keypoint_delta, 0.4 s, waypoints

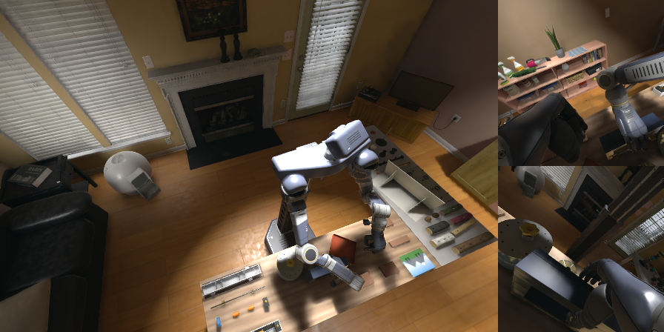R 450 1391 259, 0 100 1, -31 -1 95, 69, tips 15 6 124, 21 89 126, 4 89 125, -12 90 122, -27 89 109. L 592 1165 309, -32 94 -10, -30 0 95, 0, tips 21 -44 80, 17 -47 124, 6 -43 74, -10 -40 66, -22 -38 60. Base. Camera 1587, -3 79 61, 100 3 0

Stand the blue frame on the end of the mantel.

R500506500499499506503499495t500502500i500497500m500497500r500498500l500500500 L500500500t501500500i499499501m500500501r500500500l500500500 B500500500
